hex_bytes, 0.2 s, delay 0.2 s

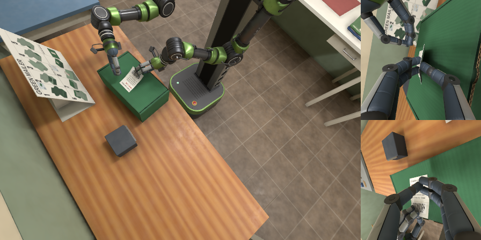R -223 741 490, 14 82 -56, -44 55 71, 0, tips 0 -4 145, 12 5 146, -12 4 146. L -125 756 505, -86 42 -28, 27 86 43, 0, tips 0 6 143, 12 -7 145, -12 -7 145. Base. Camera 934, 11 94 32, 99 -12 0

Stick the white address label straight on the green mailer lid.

7C67968CF7E57F38C8FFE800800800800800800800800800800800800800800800FFF800800800800800800800800800800800800
